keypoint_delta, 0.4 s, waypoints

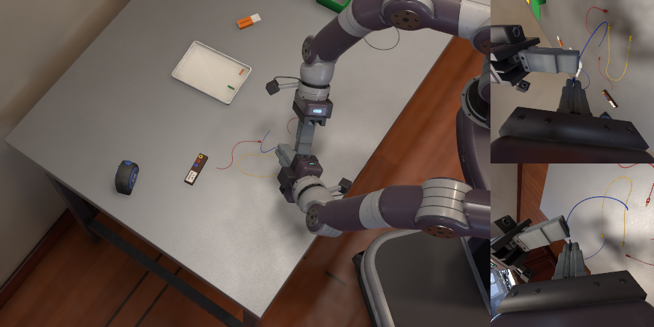R 126 1454 660, -14 74 -66, -20 63 75, 4. L 83 1438 645, -33 42 85, -35 78 -52, 4. Camera 1590, 0 92 39, 100 0 0

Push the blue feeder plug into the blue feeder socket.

R498499500499502503500496497 L500500500501497502498504498
